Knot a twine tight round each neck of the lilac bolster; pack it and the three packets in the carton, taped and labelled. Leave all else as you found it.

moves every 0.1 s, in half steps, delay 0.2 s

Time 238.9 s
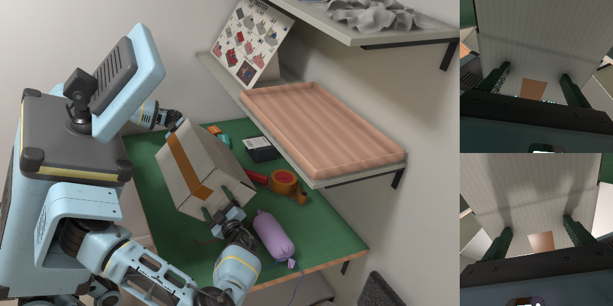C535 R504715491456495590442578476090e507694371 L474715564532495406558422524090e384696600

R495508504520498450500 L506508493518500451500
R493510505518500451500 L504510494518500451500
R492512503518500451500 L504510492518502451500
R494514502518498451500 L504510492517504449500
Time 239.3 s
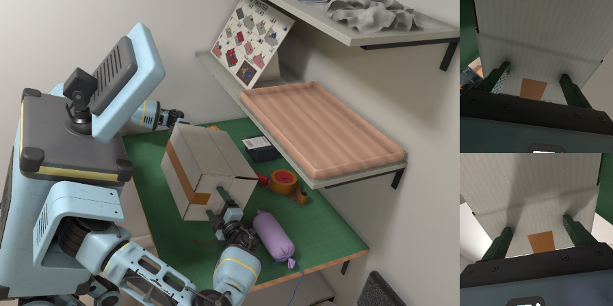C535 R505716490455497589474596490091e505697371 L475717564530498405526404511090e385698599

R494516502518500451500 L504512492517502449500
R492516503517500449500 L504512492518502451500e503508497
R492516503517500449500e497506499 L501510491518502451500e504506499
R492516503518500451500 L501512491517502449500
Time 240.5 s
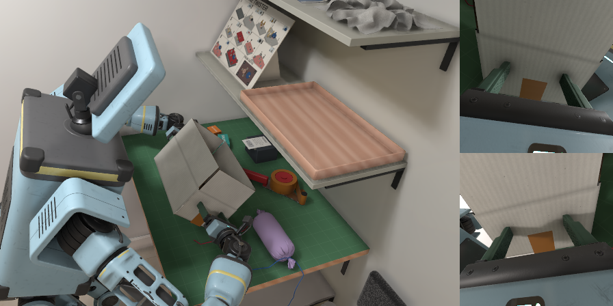C535 R502726489460506591572563528091e499707368 L475727563531507405428437472090e385706596

R490530502518502451500 L496528489517504449500
R490534502518502451500e482524498 L496534489518504451500
R490538502516502451500 L496538489517504453500
R491538503512502464500 L497538491512502464500e503518490
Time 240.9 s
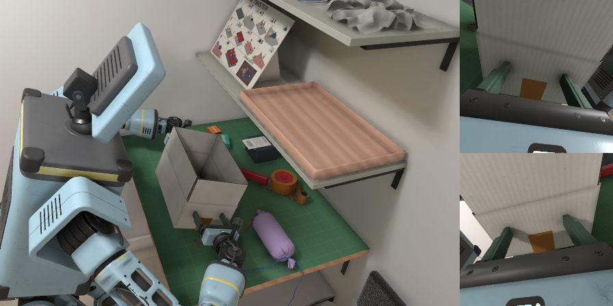C535 R501731488463508593590529533091e495712366 L474732562533508406410471466090e383710594

R493534505507502478500 L499534492507502478500
R496526506502502489500 L501524491502502489500
R498516505 L501516491
R499506503 L499508496
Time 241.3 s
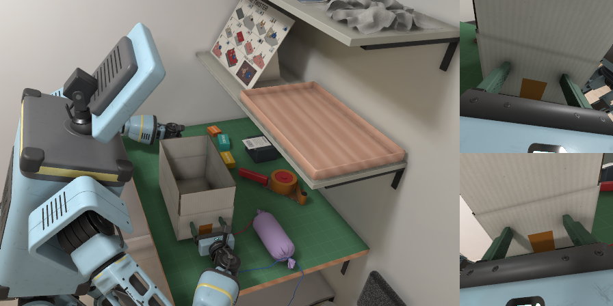C535 R499739487466509594594502534091e491717366 L473740562534509406406498466090e383713592

R501502497 L498504501502502499500
R504502488 L495502508
R508500480 L494500517
R506500483 L494498517
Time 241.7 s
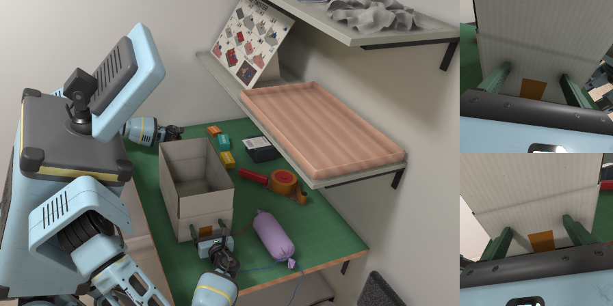C535 R499741487466509594594501534090e490718366 L473742562534508406406499466090e384715591

R504500488 L496498512
hold
hold
hold
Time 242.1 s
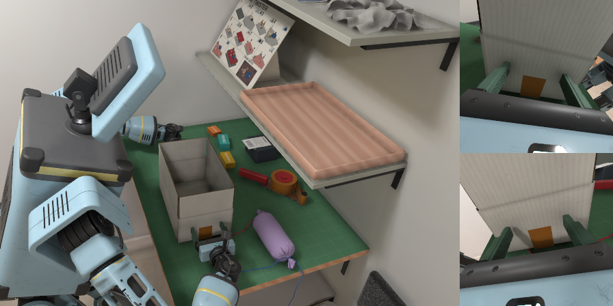C535 R501741484467509594594500533090e489717363 L472742565533508406406500466090e384714592

R506494487 L496498512
R513486472497500499519 L491492527501498502520
R533474458480500492500 L491484550506490504500
R552464455458500486500 L492480565512480510500
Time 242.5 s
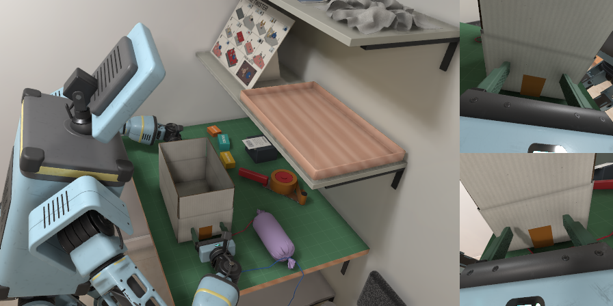C535 R501741482467509594594500533090e489716363 L471741566533508406406500467090e384714592

R558462468446500482500e548402486 L504482558520470518500
R555468482441502479500e542428510 L516488543524462523500
R563474492438504476500e546444532 L523488538529456526500
R582480502432506467500e557448562 L529486543532448529500
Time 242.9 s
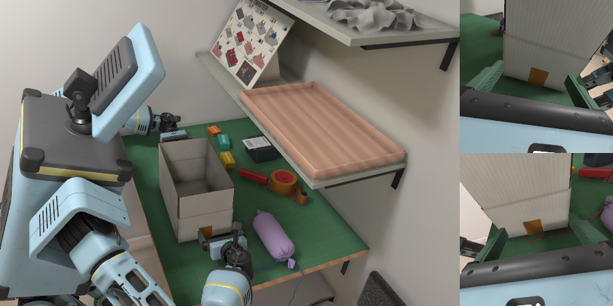C535 R511734474469536588594500533109e496699357 L470738578545520413412496453110e378706596

R590490512432506461500e563454583 L530492542531446531500
R585496522444508459500 L527492539526450529500
R574508528455506459500 L524494536520454525500
R568508528460504461500 L523492534517456523500
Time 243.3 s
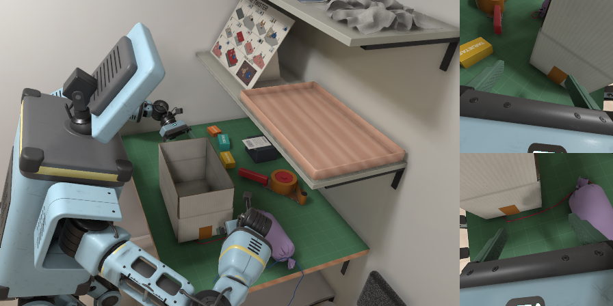C535 R527729474485578561594493532109e507688369 L476735587564549441436493424110e368691600

R564510528462504465500 L524498531513456523500
R562510528464504466500 L524500531510454522500
R555508527469502469500 L525502533507452525500
R542506521476502477500 L530502540503446526500e546514504
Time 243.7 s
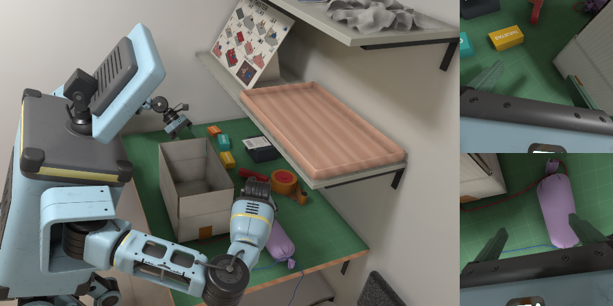C535 R542731480512593534591476533109e515682388 L481734594568567472466495406110e368684601

R528506513483502483500 L533504543503440526500
R515504507490500491500 L533504543503436526500
L530506540501440525500
L522506530501456519500
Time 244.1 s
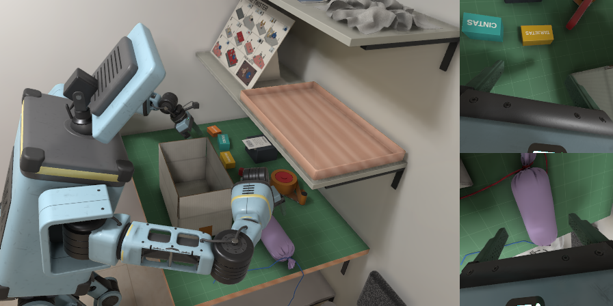C535 R552732485530594516586466537109e517679401 L488735603559581500506496400110e378687602

L513504517500472511500
L503502508500486504500
hold
hold
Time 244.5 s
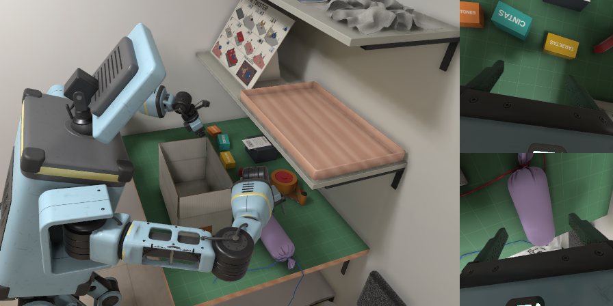C535 R552733485531594514586466538109e517678402 L493736609544588518539500408110e391692601

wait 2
R500502500
R506514498498500507500
R515530499494498513500
R522550501493498515500
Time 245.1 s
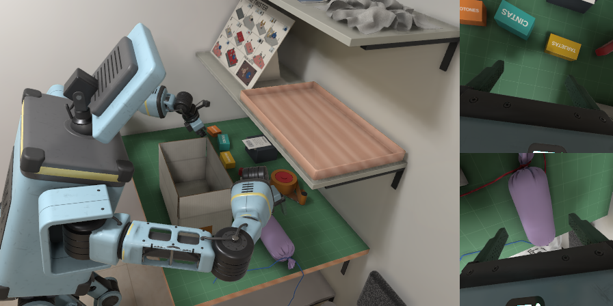C535 R552733485531594514586466538109e517679402 L492736609543588519541500409110e392692601

R522568502494498513500
R519572506496498508500
R515564507
R510546505
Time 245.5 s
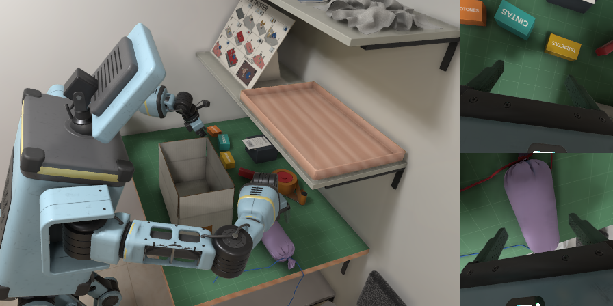C535 R556743485521597510588476540109e517683408 L492736609543588519541500409110e391692601

R504530500
R503514501
hold
hold
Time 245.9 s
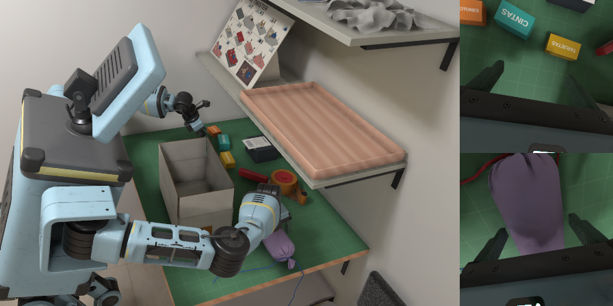C535 R559754486520597510589477541109e516688412 L492736609543588519541500409110e391692601

R500500500500500500497
hold
hold
R498500501500500500497
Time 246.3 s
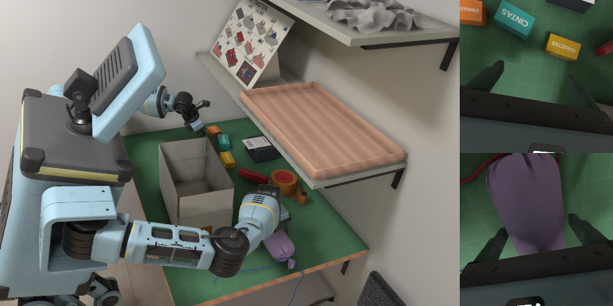C535 R559754486520597510588477541106e515688412 L492736609543588519541500409110e391692601

hold
R500500500500500500497
hold
R500500500500500500497
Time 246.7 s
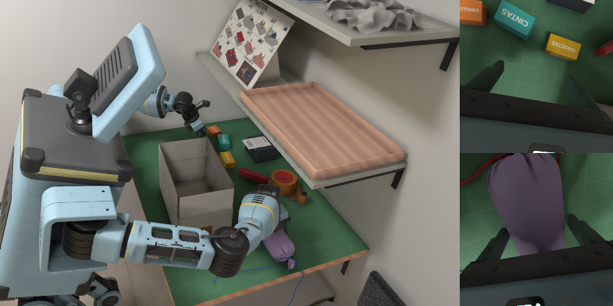C535 R559754486520597510588477541100e515688412 L492736609543588519541500409110e391692601

hold
R500500500500500500497
hold
R500500500500500500497
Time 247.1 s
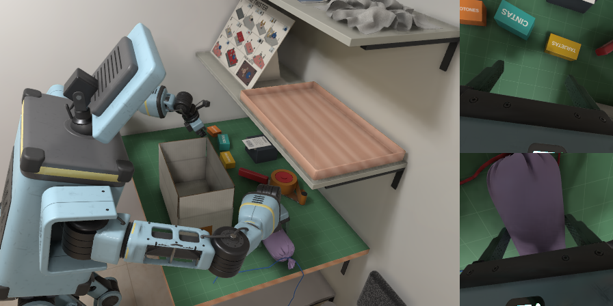C535 R559754486520597510588477541094e515688412 L492736609543588519541500409110e391692601

hold
R500500500500500500497
hold
R500500500500500500497
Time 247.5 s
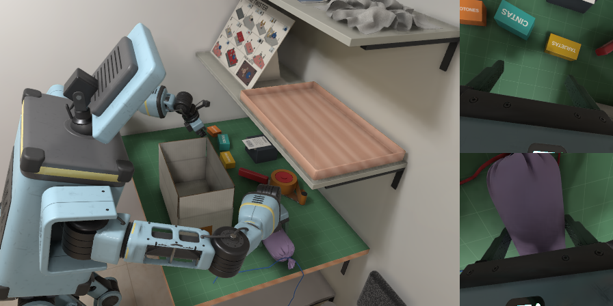C535 R559754486520597510588477541088e515688412 L492736609543588519541500409110e391692601

hold
R500500500500500500497
hold
R500500500500500500497
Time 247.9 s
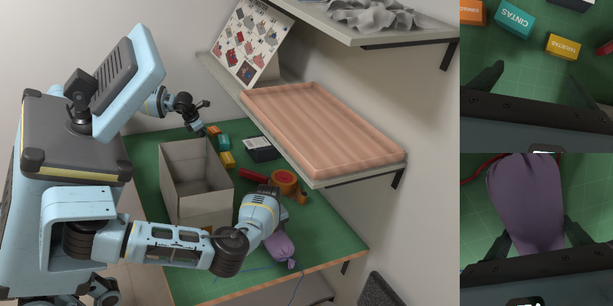C535 R559754486520597510588477541082e515688412 L492736609543588519541500409110e391692601

hold
R500500500500500500497
hold
R500500500500500500497
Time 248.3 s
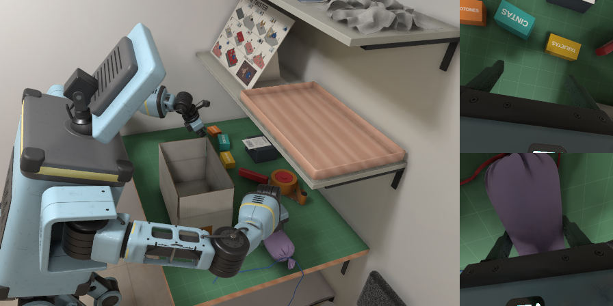C535 R559754486520597510588477541077e515688412 L492736609543588519541500409110e391692601

hold
R500500500500500500497
hold
R500500500500500500497
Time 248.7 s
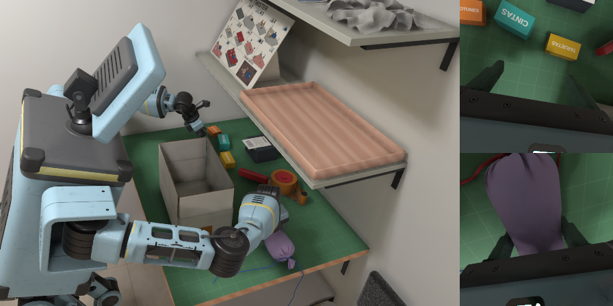C535 R559754486520597510588477541072e515688412 L492736609543588519541500409110e391692601

hold
R500500500500500500497
hold
R500500500500500500497
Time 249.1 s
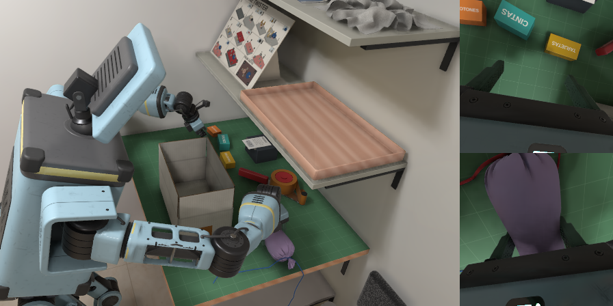C535 R559754486520597510588477541068e515688412 L492736609543588519541500409110e391692601

hold
R500500500500500500497
hold
R500500500500500500497
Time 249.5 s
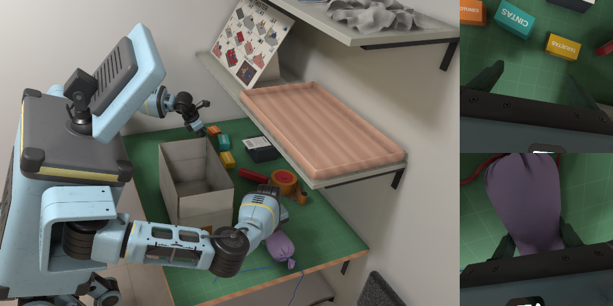C535 R559754486520597510588477541064e515688412 L492736609543588519541500409110e391692601

hold
R500500500500500500497
hold
R500500500500500500497
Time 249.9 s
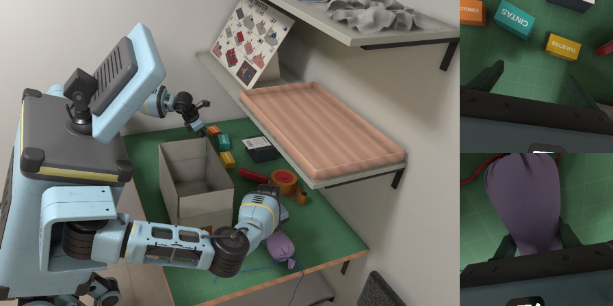C535 R559754486520597510588477541061e515688412 L492736609543588519541500409110e391692601

hold
R500500500500500500497
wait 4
R500500500500500500497
hold
hold
R497482497
R492460495
R482428487
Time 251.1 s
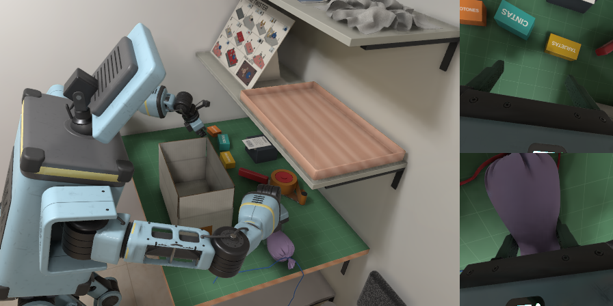C535 R559754486520597510588477541056e515688412 L492736609543588519541500409110e391692601

R474404476501500497500
R466394459502502495500 L500500500
R456396446504502492500e501446423
R454398440504502492500
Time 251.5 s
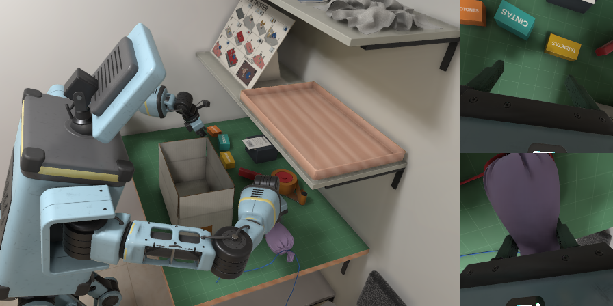C535 R555740483521597511588476541056e517682405 L493736609543588519541500409110e391692601

R455396442504502494500
R458392449505500496500
R459386458504500499500
R463382469503500503500
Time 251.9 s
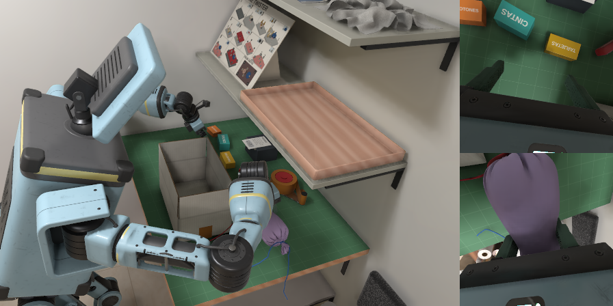C535 R546717471527595513587470539056e516671388 L493736609543588519540500409110e392692601

R467378480503500508500
R473376491502498510500e493438505
R476374498502498512500
R475374501503498514500e492436520
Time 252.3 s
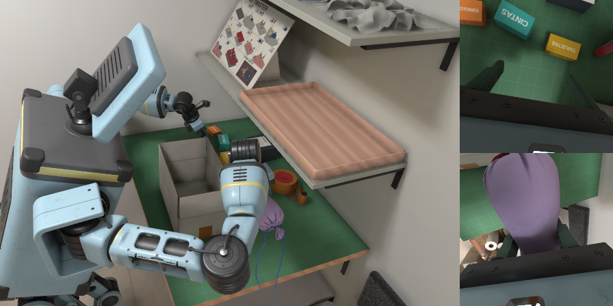C535 R538692464526595516587469538056e514661381 L493736609543588519541500409110e392692601

R474376503504498516500e482414520 Le500502500
R468380516503498514500e472400523
R457388535505498513500e472408540
R446416563503500514500e481434563
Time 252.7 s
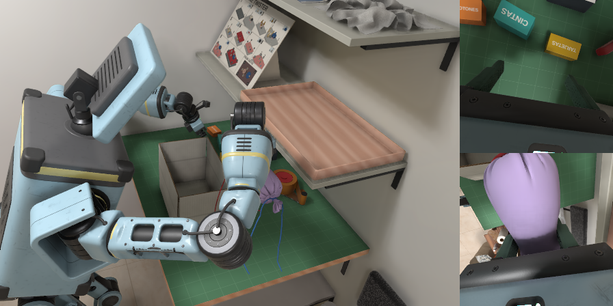C535 R532665464516597518589478539056e511645385 L493736609543588519541500409110e392693601

R440440586502500512500e487454581
R435460601502502510500e486462590
R433480606503502509500e485470593
R433488606503502508500
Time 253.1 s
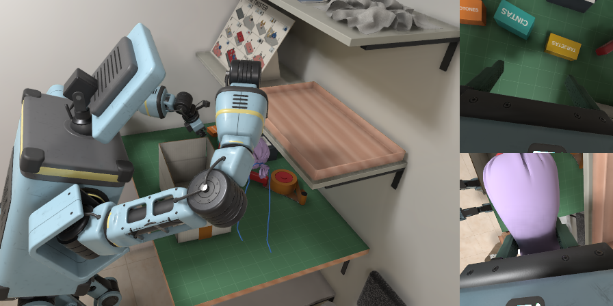C535 R521645476507598521591486539056e507629398 L493736609543588519541500409110e392692601

R433488606503502508500
R433488608503502509500
R433488608503502509500
R433488606503502508500
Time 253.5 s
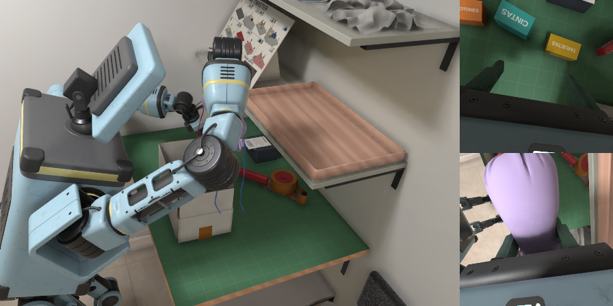C535 R506641499500598522592491537056e502623419 L493736609543588519541500409110e392692601

R436492598501502508500
R456518565498500505500
R479546529494500500500
R496560506493500498500
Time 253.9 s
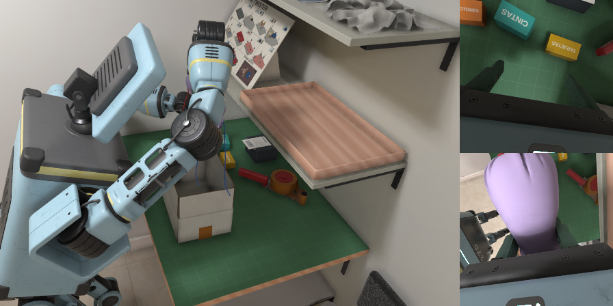C535 R492639522494597523593497536056e492621441 L493736609543588519541500409110e392692601

R500560500493500498500
R497560499491500499500e513516500
R496556500490500497500
R497542499493500498500
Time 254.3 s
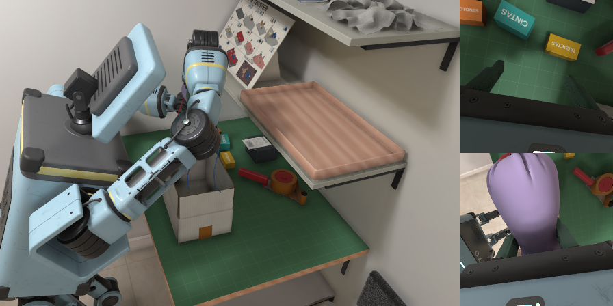C535 R489650526494598517593499536056e493625445 L493736609543588519541500409110e392692601

R500526500496500500500
R502512499
hold
hold
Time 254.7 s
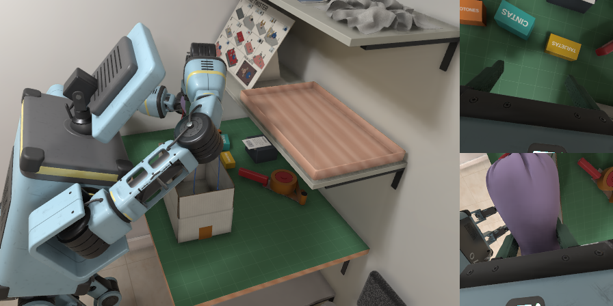C535 R488660526495599512593500536056e494628446 L493736609543588519541500409110e392692601

hold
hold
hold
hold
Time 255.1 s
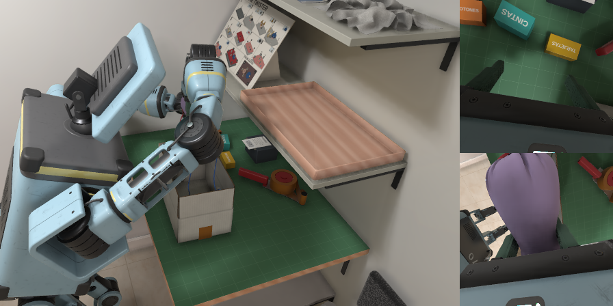C535 R488660526496599512593500536056e495628446 L493736609543588519541500409110e392692601

hold
hold
hold
hold
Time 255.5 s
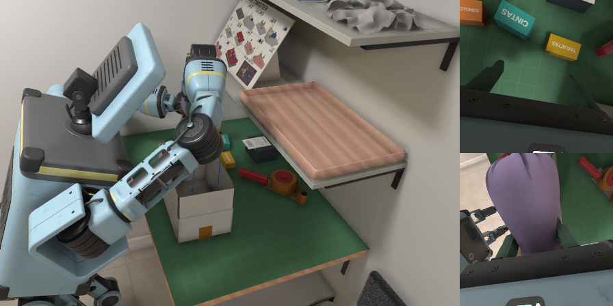C535 R488660526495599512593500536056e495628446 L493736609543588519541500409110e392692601

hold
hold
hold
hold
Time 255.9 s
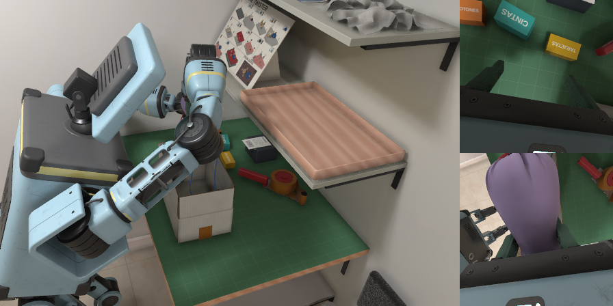C535 R488660526495599512593500536056e494628445 L493736609543588519541500409110e392692601

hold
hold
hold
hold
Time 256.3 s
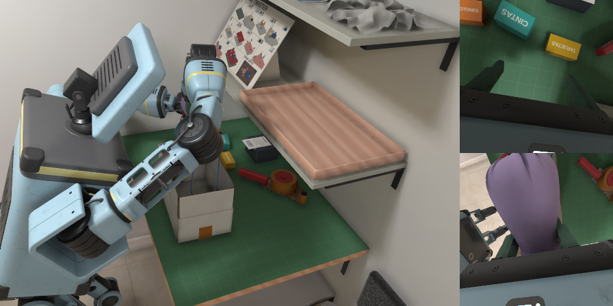C535 R488660526495599512593500536056e494628445 L493736609543588519541500409110e392692601

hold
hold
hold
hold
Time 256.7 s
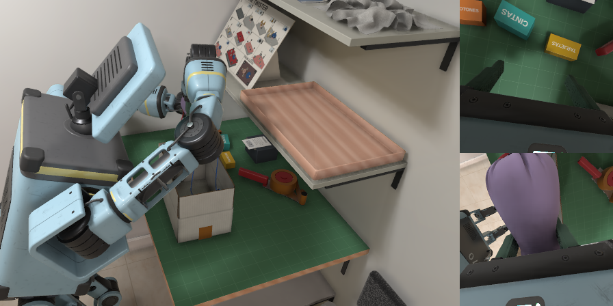C535 R488660526495599512593500536056e494628445 L493736609543588519541500409110e392692601

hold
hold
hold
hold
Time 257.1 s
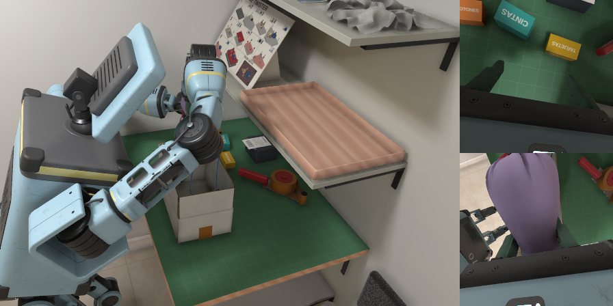C535 R488660526495599512593500536056e494628445 L493736609543588519541500409110e392692601

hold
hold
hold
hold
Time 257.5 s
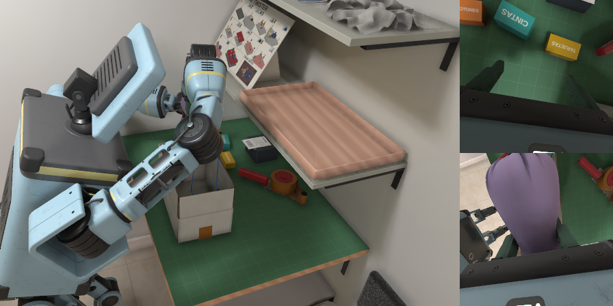C535 R488660526495599512593500536056e494628445 L493736609543588519541500409110e392692601

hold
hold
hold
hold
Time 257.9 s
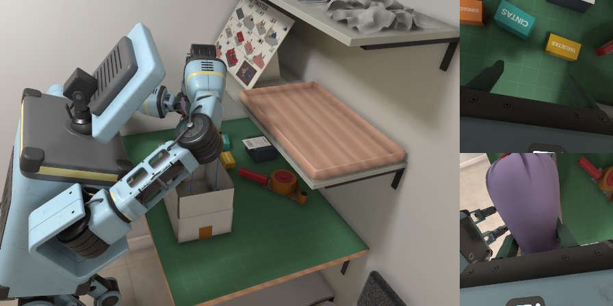C535 R488660526495599512593500536056e494628445 L493736609543588519541500409110e392692601

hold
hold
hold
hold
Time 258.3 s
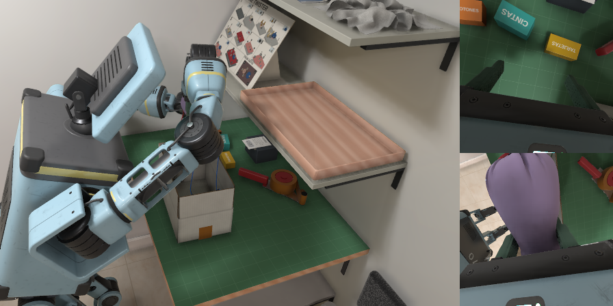C535 R488660526495599512593500536056e494628445 L493736609543588519541500409110e392692601

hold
R498494505
R495486510503500501500
R492474518
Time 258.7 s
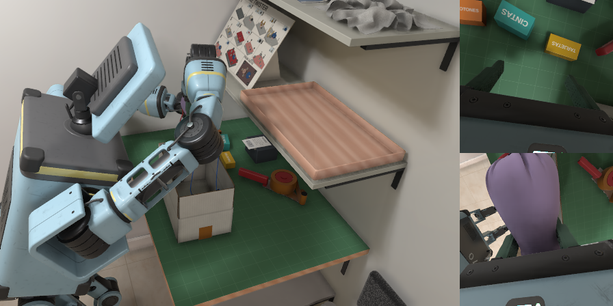C535 R488660526495599512593500536056e494628445 L493736609543588519541500409110e392692601

R492466524504500500500
R490468525504500500500e470482522
R493482515
R498492505
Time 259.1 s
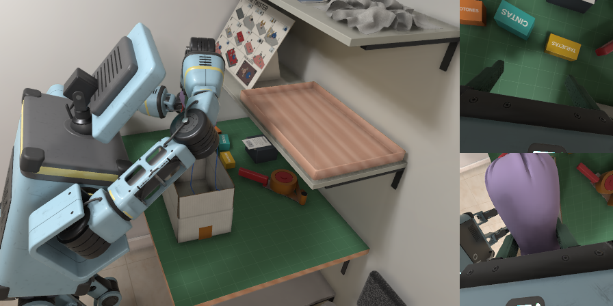C535 R487655529495599514593500536056e491626449 L493736609543588519541500409110e392692601

hold
hold
hold
hold
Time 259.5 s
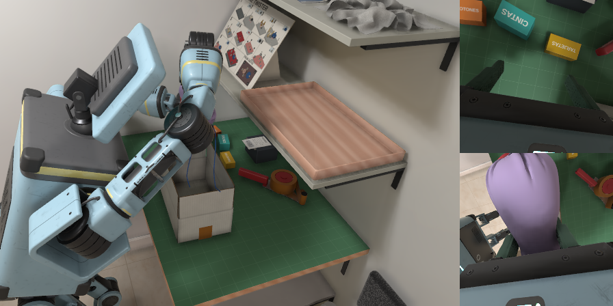C535 R486653531495599515593500536056e488625451 L493736609543588519541500409110e392692601

hold
R501518502498502501500e499498498
R500536500496502500500e502498499
R500546494493500498500e509504495
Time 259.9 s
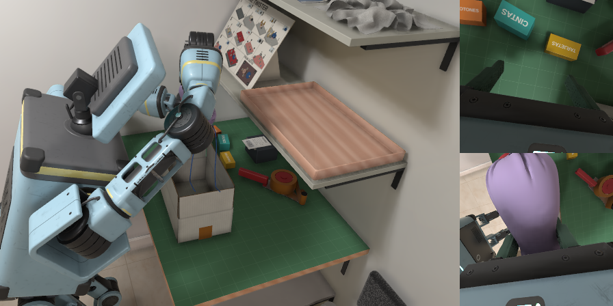C535 R486653531495599515593500536056e488625451 L493736609543588519541500409110e392692601

R500548487493500498500e515508490
R501554485493500498500
R501558485495500498500
R498560488495500498500
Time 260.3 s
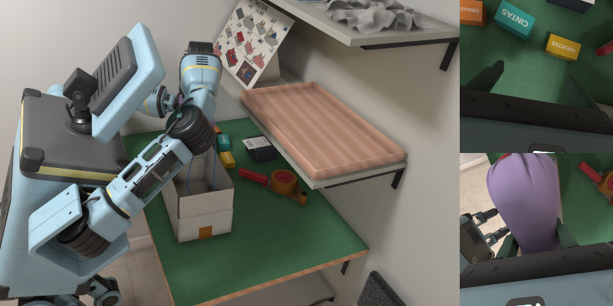C535 R486662530496599511594500535056e490625450 L492736609543588519541500409110e392692601

R496554489495500498500
R497540492495500498500
R498524494
R499512498
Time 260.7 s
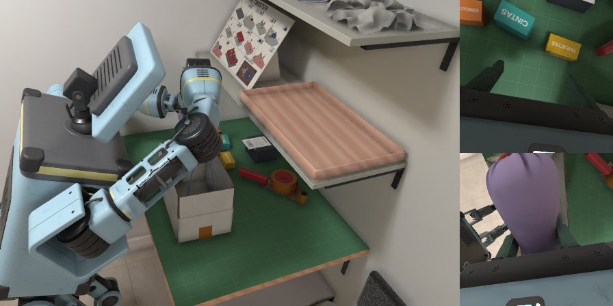C535 R485675527497600507594500535056e494629448 L493736609543588519541500409110e392692601

hold
hold
hold
hold
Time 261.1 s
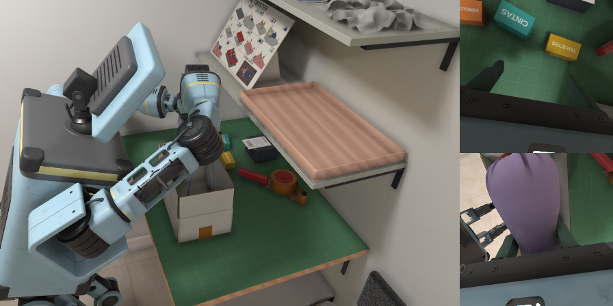C535 R485678527498600505594500535056e495630448 L493736609543588519541500409110e392692601

hold
hold
R497514497
R493534492497500499500
